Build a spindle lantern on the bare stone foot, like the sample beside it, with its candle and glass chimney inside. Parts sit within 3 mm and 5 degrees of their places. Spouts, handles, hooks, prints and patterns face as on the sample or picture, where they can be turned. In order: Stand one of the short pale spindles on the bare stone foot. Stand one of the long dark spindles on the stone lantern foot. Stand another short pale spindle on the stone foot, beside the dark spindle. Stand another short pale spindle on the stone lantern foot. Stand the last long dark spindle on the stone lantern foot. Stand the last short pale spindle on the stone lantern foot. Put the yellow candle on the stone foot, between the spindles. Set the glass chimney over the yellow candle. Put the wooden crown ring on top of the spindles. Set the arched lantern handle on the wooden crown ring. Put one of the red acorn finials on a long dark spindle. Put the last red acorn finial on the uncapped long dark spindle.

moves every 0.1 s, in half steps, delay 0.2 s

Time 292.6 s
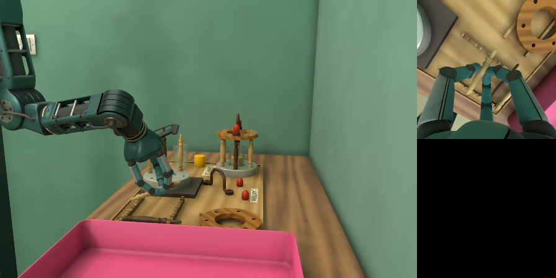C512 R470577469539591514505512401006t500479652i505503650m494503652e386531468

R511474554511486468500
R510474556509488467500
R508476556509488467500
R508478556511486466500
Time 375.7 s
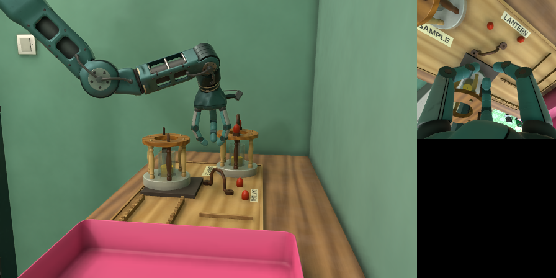C512 R502560516507600504492504400029t500477652i520512653m480511653e433512483

R508534500501484498500
R506532500501486498500
R504528501501488498500
R501524502501492498500
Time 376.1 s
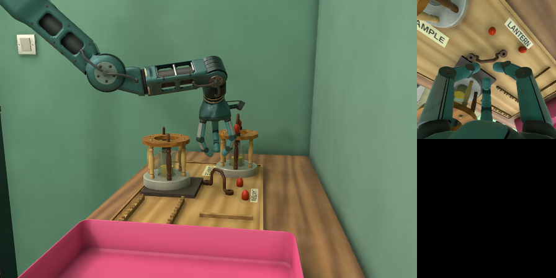C512 R504568516507600505504505400029t500477652i520512653m480511653e436508483

R499518502501494498500
R500514500501494498500
R500510500
R500504500500498500500
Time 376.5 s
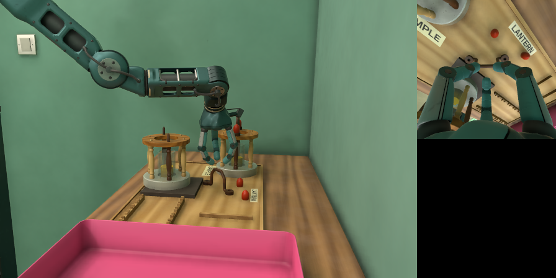C512 R505573516508600506511505401029t500477652i520512653m480511653e438507483

hold
hold
hold
hold
